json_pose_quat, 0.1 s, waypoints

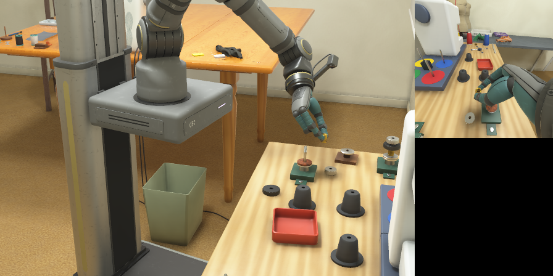R 517 -78 99, 64 -9 -77, -14 -99 0, 3, tips 12 26 104, 14 47 105, 6 37 53. Base. Camera 842 -1147 544, -45 80 -38, 87 49 0
{"arm": {"position": [0.517, -0.078, 0.099], "rotation": [0.023, 0.937, -0.065, 0.341], "gripper": 0.003, "thumb": [0.012, 0.026, 0.104], "index": [0.014, 0.047, 0.105], "middle": [0.006, 0.037, 0.053]}, "base": [0.000, 0.000, 0.000]}

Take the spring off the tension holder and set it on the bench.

{"arm": {"position": [0.576, -0.065, 0.090], "rotation": [0.017, 0.938, -0.048, 0.343], "gripper": 0.000, "thumb": [0.014, 0.038, 0.101], "index": [0.015, 0.036, 0.101], "middle": [0.006, 0.038, 0.053]}, "base": [0.000, -0.001, 0.000]}
